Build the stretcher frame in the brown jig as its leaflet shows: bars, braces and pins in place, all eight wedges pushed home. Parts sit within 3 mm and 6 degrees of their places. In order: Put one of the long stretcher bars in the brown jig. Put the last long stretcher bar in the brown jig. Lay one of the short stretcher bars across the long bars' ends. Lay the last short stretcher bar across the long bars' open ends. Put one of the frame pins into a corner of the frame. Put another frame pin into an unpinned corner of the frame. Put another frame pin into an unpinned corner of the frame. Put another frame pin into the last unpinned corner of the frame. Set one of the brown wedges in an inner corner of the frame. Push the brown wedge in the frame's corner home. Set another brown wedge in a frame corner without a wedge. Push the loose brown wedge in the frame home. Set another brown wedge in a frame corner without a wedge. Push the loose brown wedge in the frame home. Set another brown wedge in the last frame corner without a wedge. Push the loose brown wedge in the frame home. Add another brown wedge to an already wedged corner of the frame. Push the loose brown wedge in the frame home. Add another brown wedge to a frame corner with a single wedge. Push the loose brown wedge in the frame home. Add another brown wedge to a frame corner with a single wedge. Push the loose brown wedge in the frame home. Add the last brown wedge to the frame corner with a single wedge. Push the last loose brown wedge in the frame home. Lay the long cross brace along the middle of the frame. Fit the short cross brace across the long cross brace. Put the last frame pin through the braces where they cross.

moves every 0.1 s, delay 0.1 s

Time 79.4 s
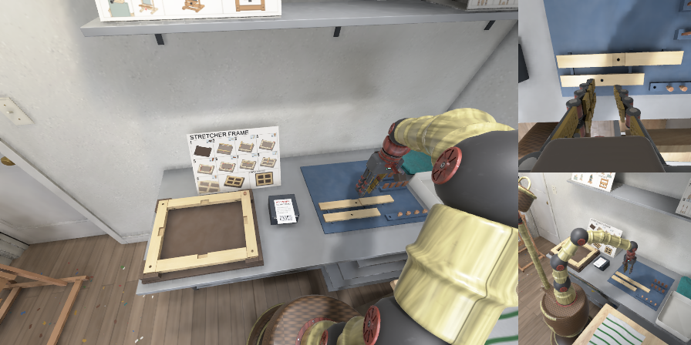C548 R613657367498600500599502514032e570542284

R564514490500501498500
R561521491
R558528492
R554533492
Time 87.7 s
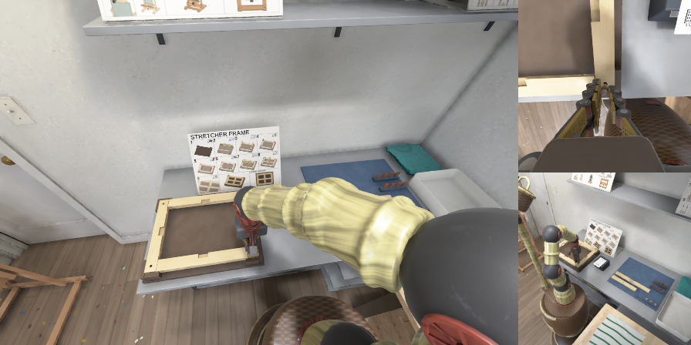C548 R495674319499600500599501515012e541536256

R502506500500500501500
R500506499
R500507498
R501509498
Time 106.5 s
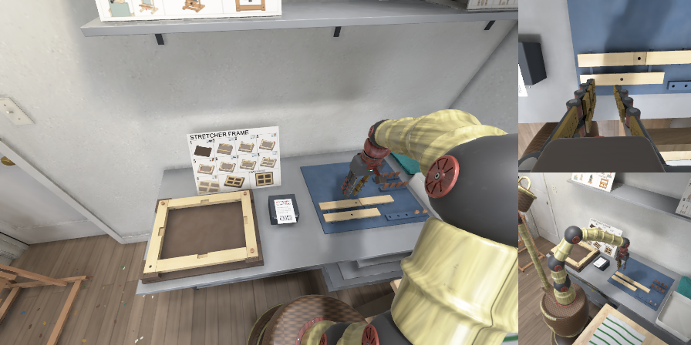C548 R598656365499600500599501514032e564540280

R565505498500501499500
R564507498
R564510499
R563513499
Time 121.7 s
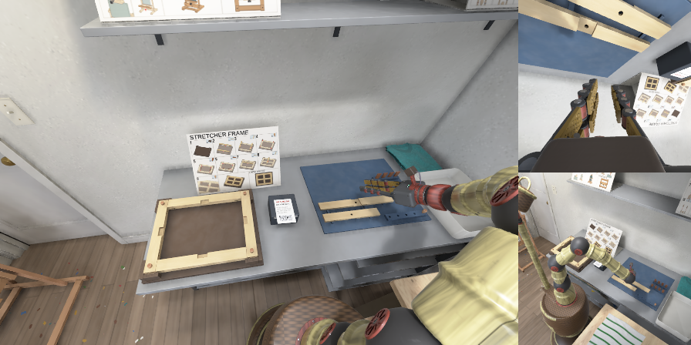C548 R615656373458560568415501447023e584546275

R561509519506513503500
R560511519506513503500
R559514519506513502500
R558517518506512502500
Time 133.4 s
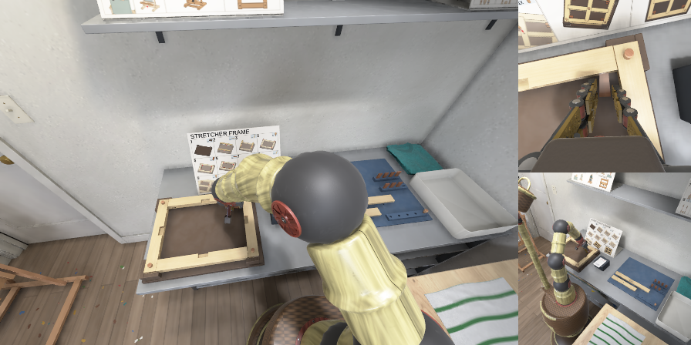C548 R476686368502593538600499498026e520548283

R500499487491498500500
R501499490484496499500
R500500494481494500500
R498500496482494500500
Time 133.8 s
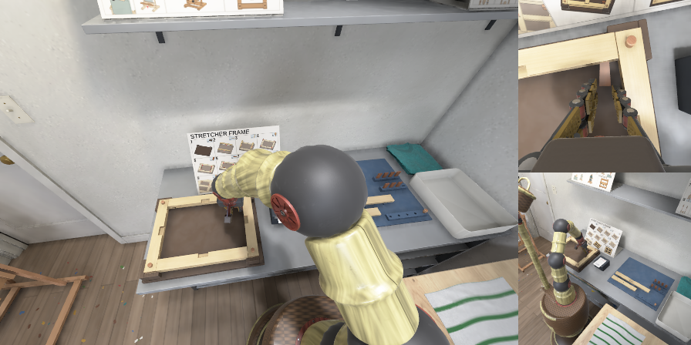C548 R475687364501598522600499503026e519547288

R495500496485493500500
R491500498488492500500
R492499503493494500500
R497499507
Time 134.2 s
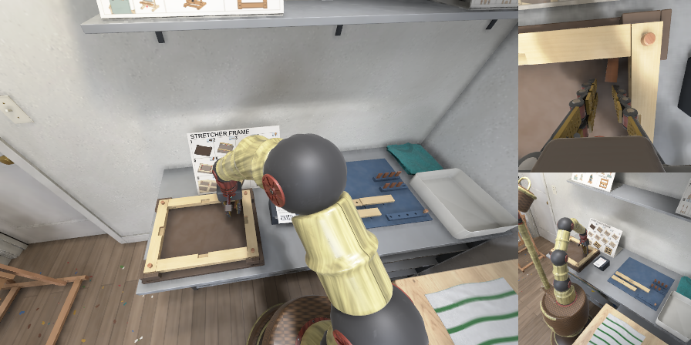C548 R473687362500600503599500512026e517550294

R501497508
R503496506500500500500
R504496506
R505499504
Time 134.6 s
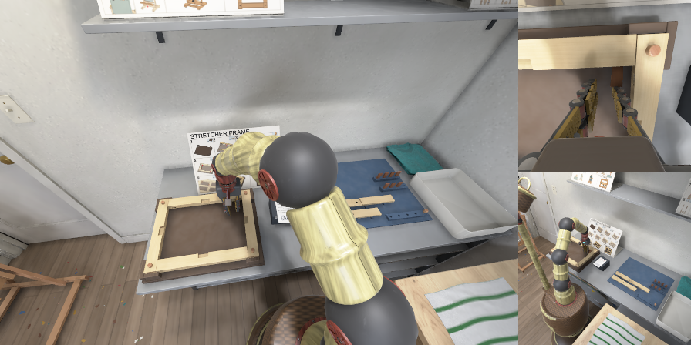C548 R472687366500600500599500515026e516552297

R504498503
hold
hold
R500488498501500500497
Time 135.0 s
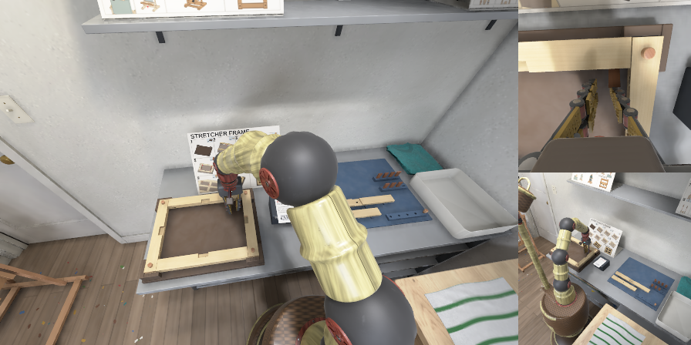C548 R473687366500600499599500515025e516552298

R499477494
R502467494501501501500
R509463496500504502500
R524463501498512504500
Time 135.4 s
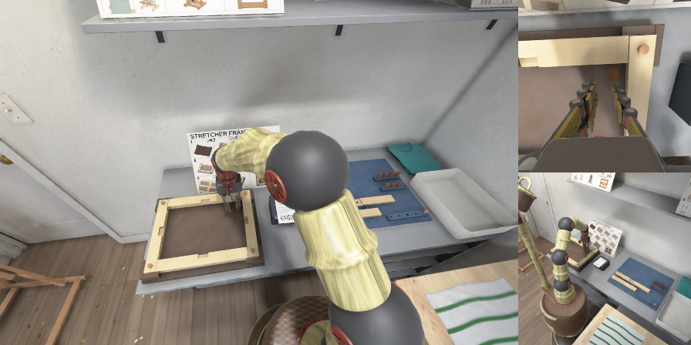C548 R474677364499600500599501513025e521546291

R541467505496520507500
R554472507496525509500
R560473507497528510500
R561476506497530510500
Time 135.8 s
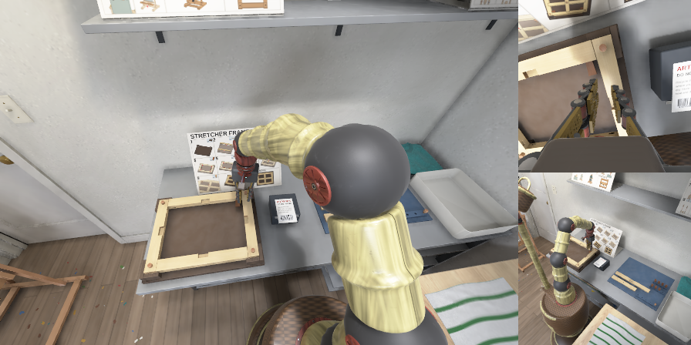C548 R489665366490599498599510487023e531541286

R561479506496531511500
R562484507496531511500
R564488508496531511500
R565493507496532511500
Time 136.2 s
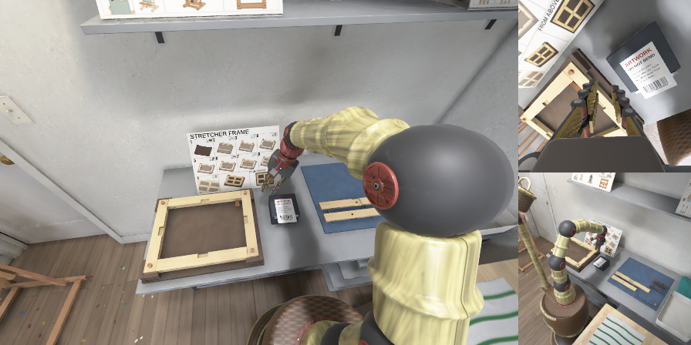C548 R518656370470595503575526440023e548537279

R565496507496532511500
R565498508497532512500
R565499508497531512500
R565499507498530512500
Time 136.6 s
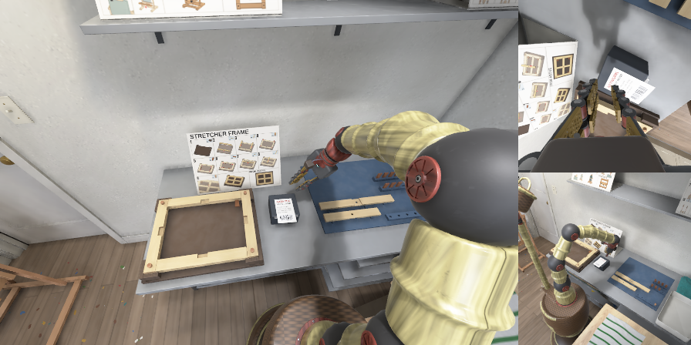C548 R543655374457589514538532413023e555537278

R565499508499530512500
R565499508500530512500
R565499509501529512500
R565499509502527512500
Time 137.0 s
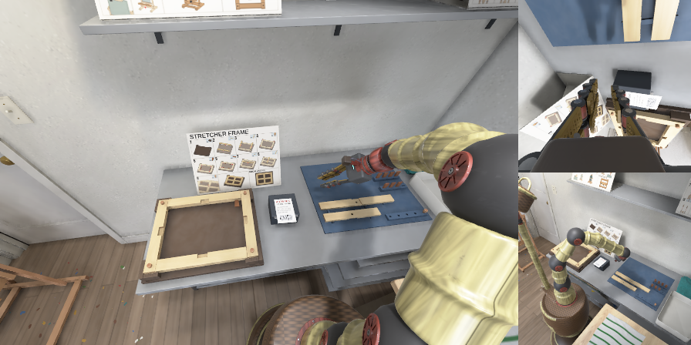C548 R571655378450580533490533406023e566539279

R564499509502526512500
R564499508503526512500
R564499509504525511500
R564500509505524511500
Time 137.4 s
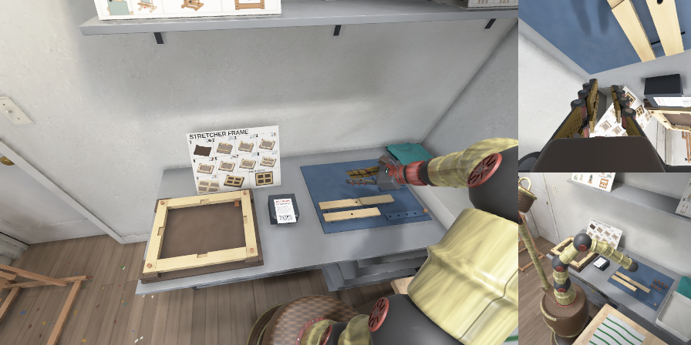C548 R600654382453569555448529420023e579543280

R563503509505523511500
R563508509505522511500
R562512509505521511500
R561518508505520511500
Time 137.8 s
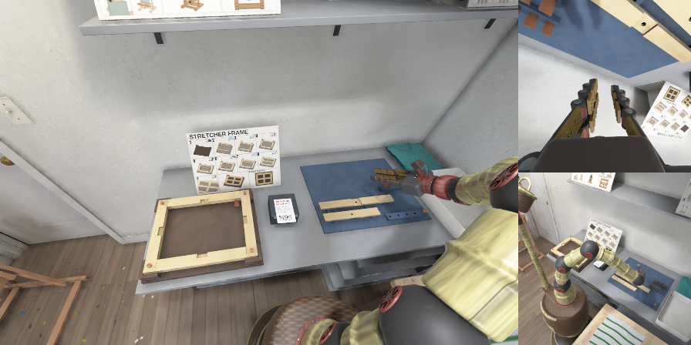C548 R628656386464557574420521444023e593550282

R559522508505519511500
R556527508505518510500
R553531508506516509500
R548533507506514508500
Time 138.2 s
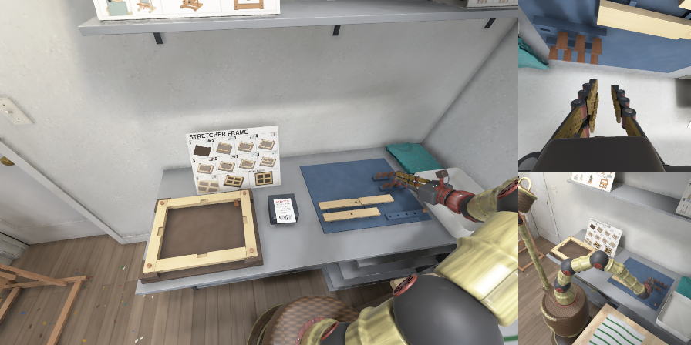C548 R658668390478545587404507472023e612567287

R540533506505512507500
R524529503503508504500
R507523502502504501500
R499512501501502499500
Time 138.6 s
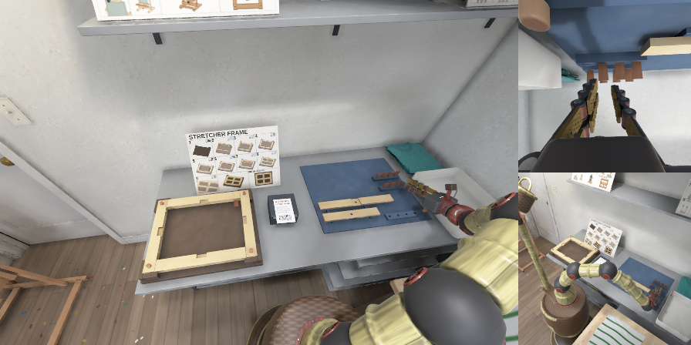C548 R673680391486538591401499486023e620578289

hold
hold
hold
hold
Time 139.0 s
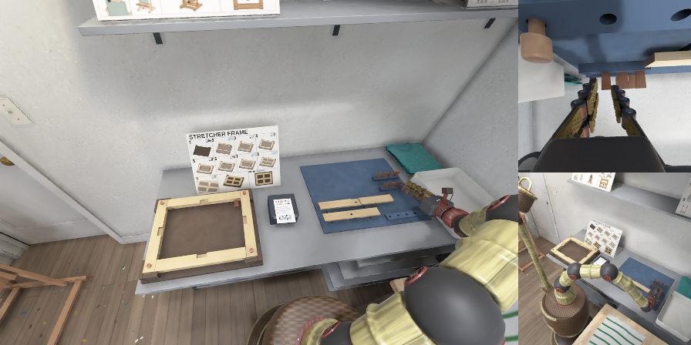C548 R673683392488537592401500487023e622581290

R497499500
hold
R497498499
hold
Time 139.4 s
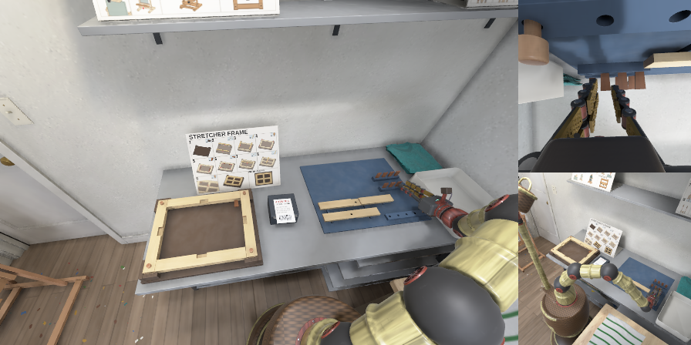C548 R673684392488537592401500487023e621581290

hold
hold
R498501505
R498503511
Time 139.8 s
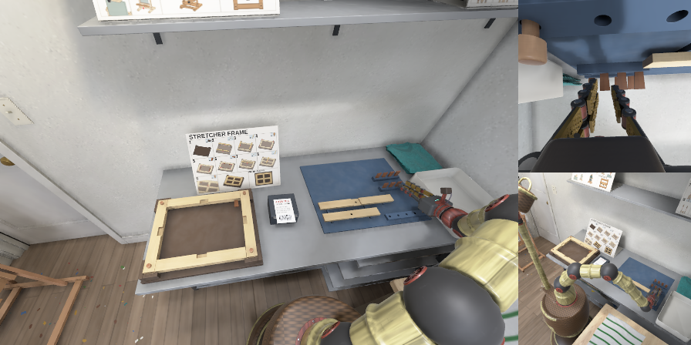C548 R672684393488537592401500487023e621581291

R497504513
R498502510
R498500504
R499498500
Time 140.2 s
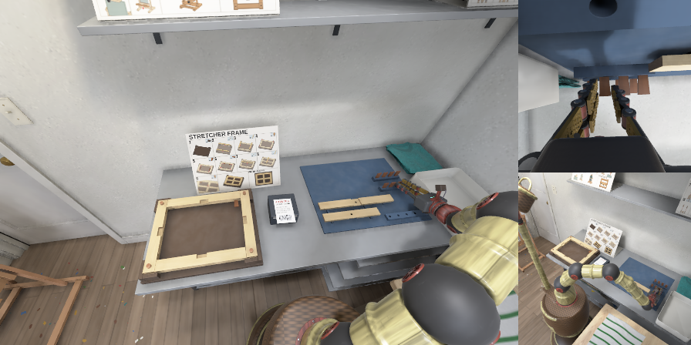C549 R672686397488537592401500487023e621583293

hold
hold
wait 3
R500497499
hold
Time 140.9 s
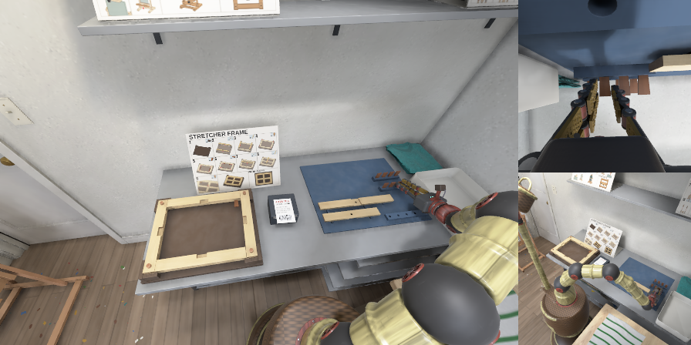C548 R672686397488537592401500487023e621583294

hold
hold
R499498499500500500477
hold
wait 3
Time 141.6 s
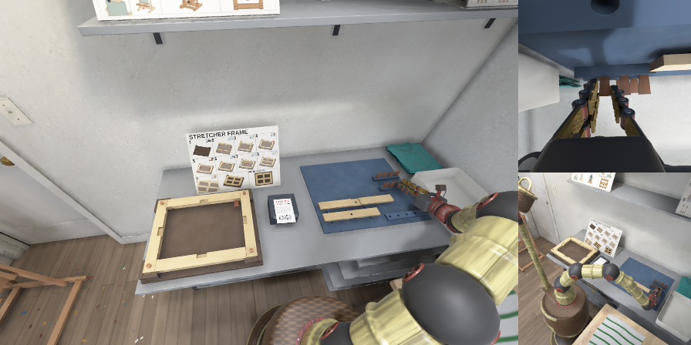C548 R672686397488537592401500487020e621583294

hold
hold
hold
R499484499
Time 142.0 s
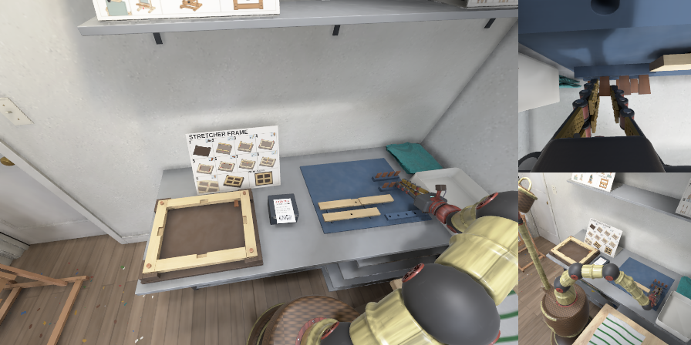C548 R672686397488537592401500487019e621583294

R498469499
R496461498
R492462498499498499500
R479465496497495498500
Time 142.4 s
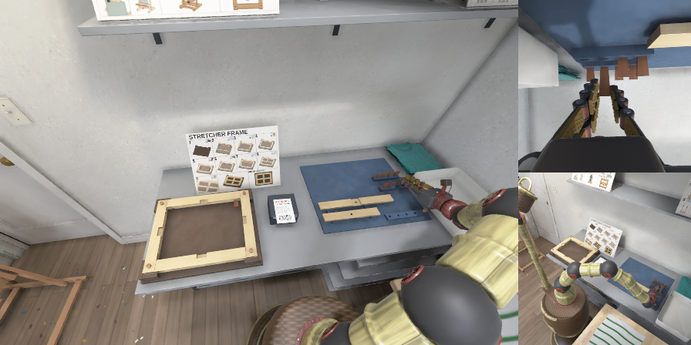C548 R671674397488538592401500487019e616574290

R464470494495492497500
R449475491493489495500
R440480489492486494500
R436484489492485493500
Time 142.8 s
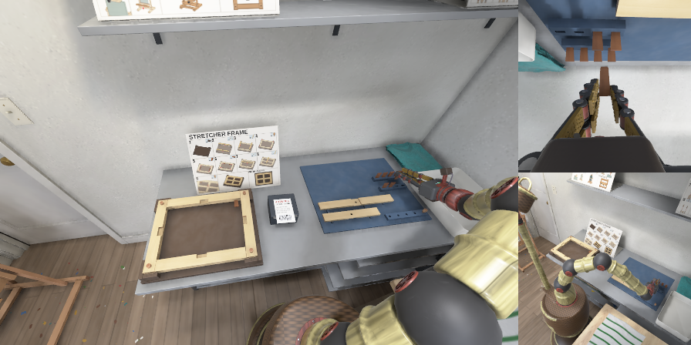C548 R654662394480546587403505475019e603560286

R436486489492484493500
R436487488492483492500
R436488487492482492500
R435490488493481491500
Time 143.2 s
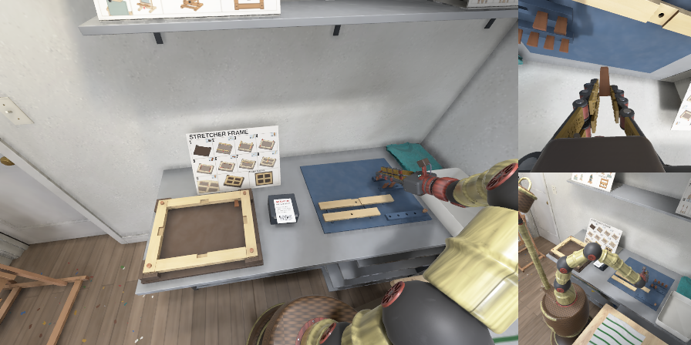C548 R627657389468559575412512453019e588548283

R434492488493481491500
R434495488494480491500
R435497487494479490500
R435498487495479490500
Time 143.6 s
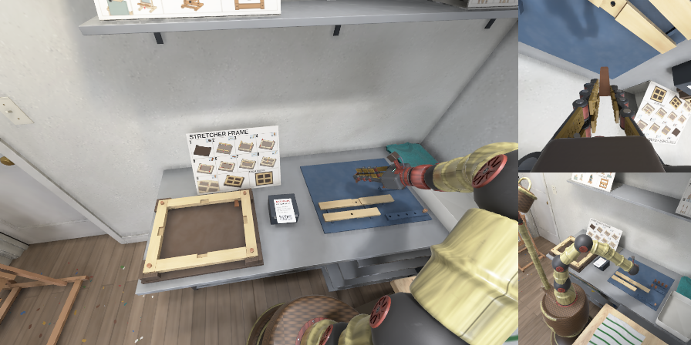C548 R603655385460569561428518433019e578543280

R435498487495478490500
R435499488496477489500
R435499488497476489500
R435499487498476489500
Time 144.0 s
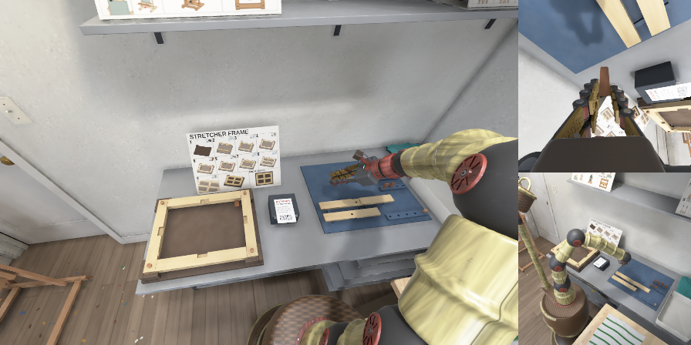C548 R572655379457581540461522411019e563537276

R435499487499475489500
R435498488500474489500
R436498488501474489500
R436499488502474489500
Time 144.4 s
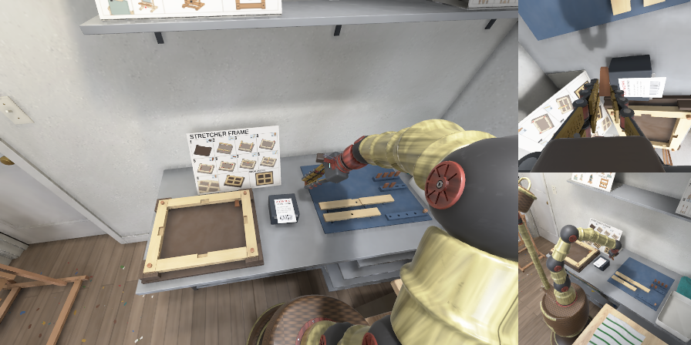C548 R548655375460588525495525403019e556535274

R436499488502474489500
R437498488503473490500
R437498488505473490500
R437499488506474491500
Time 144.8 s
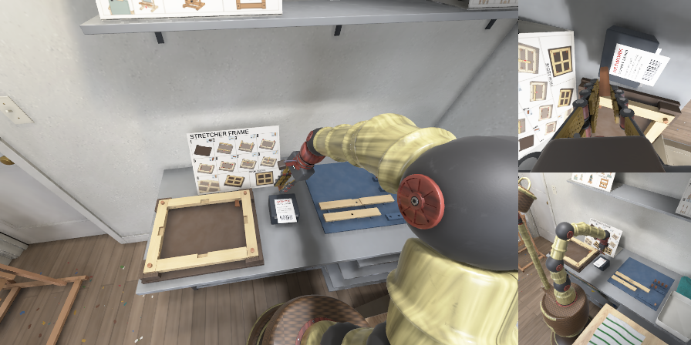C548 R517655369470595513542525413019e545534272

R437499488506474491500
R437499489506474491500
R437499489507474492500
R438501489507475493500
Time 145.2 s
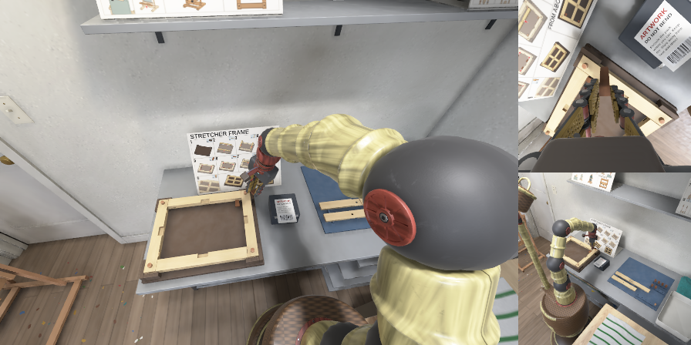C548 R489655365481597512575523438019e536535273

R438503489508475493500
R438506488508476493500
R438509488508477493500
R439512489508478494500
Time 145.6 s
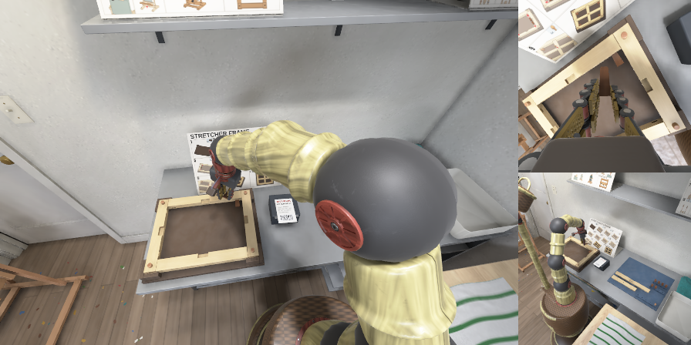C548 R465657361487598517593518468019e527537275

R439515490508478494500
R440517489508479495500
R441519489508480495500
R442521490508481496500
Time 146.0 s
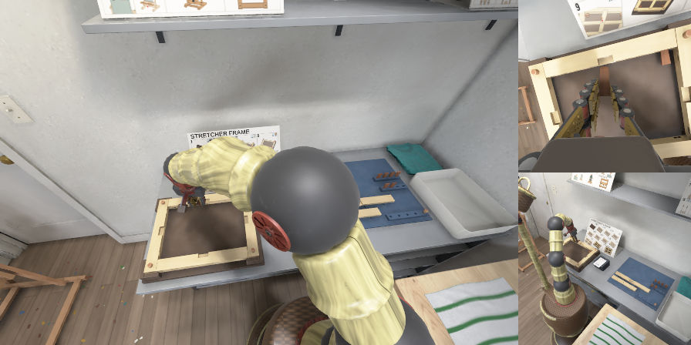C548 R439664357491596525600509501019e512543278

R445524491508482496500
R457527492507486497500
R471529494505490499500
R486527497
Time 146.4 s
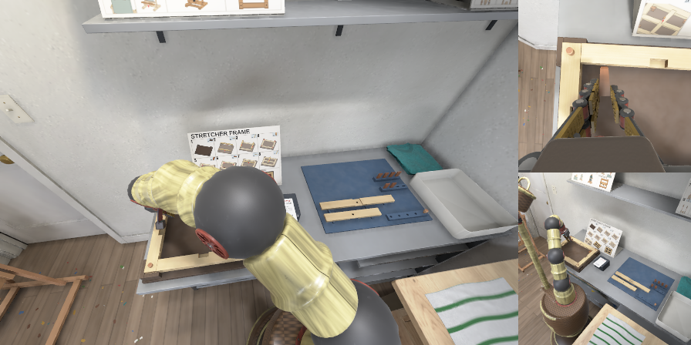C548 R414676353491594534596499528019e494555281

R498523499501498501500
R502513499
hold
R501498499
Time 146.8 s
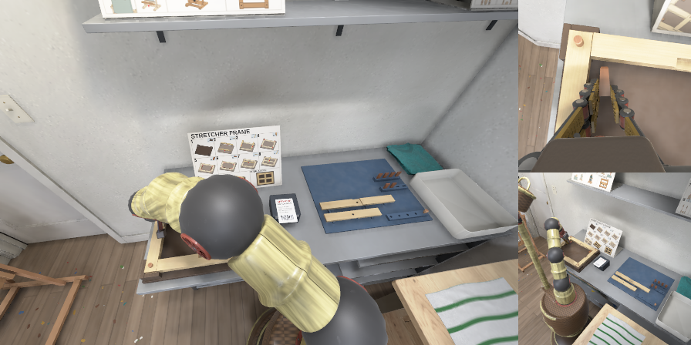C548 R412685352489593535595499531019e491558282

hold
hold
hold
R502498500
R503498500
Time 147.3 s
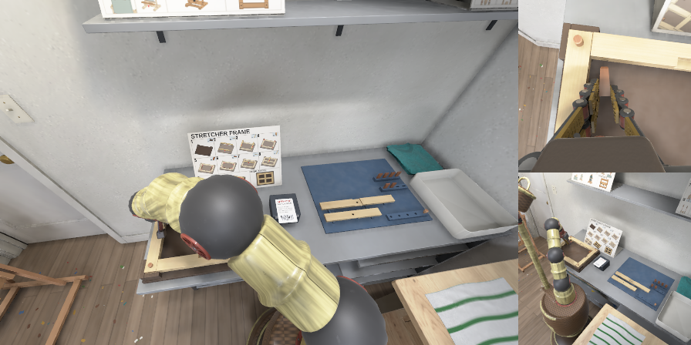C548 R412685352489593535595499531019e491558282

hold
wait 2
R500499500
R499500502501499501500
R498500503
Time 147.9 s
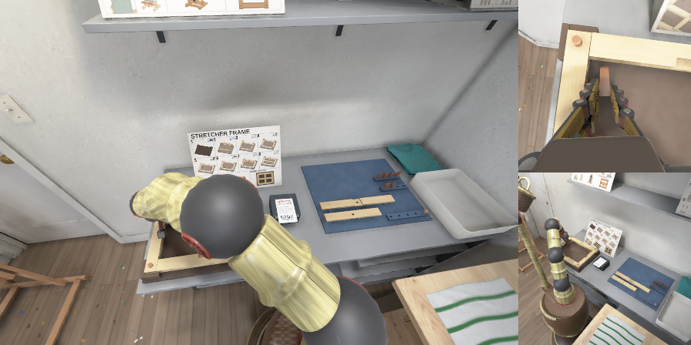C548 R412685353489593535595499531019e491558282

R499500503501499501500
R499499504
R499500504
R499499505
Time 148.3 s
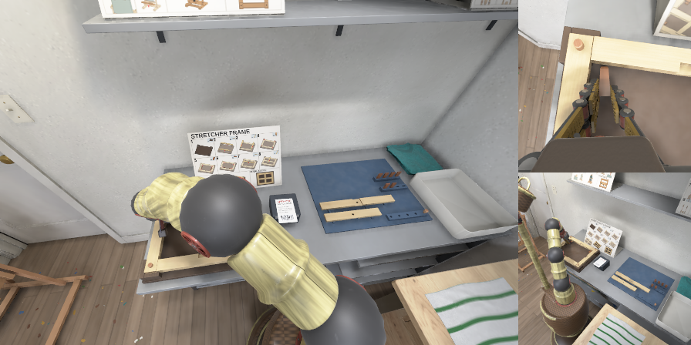C548 R411686355487592536595500532019e490559284

R500500504
R500499504
R499498504
R499497504
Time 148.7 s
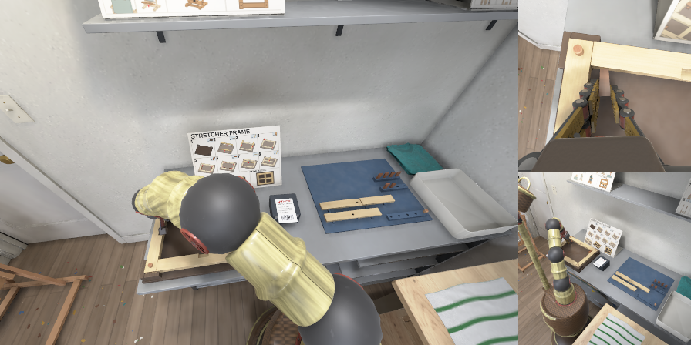C548 R410686357488592536595500532019e489560285

R500497502
hold
hold
hold
hold
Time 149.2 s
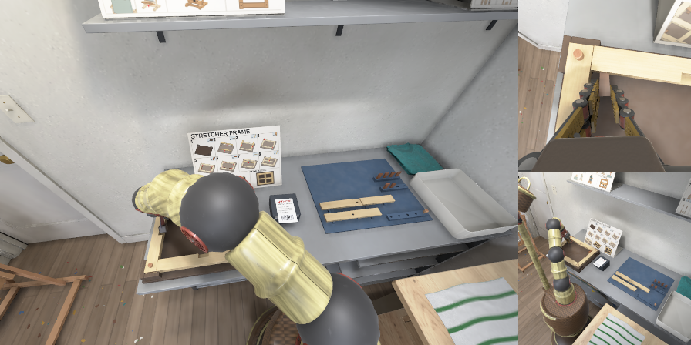C548 R410686358488592536595500532019e489560285

hold
R500497498
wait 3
R501498499500499500510
R501498499500499500507
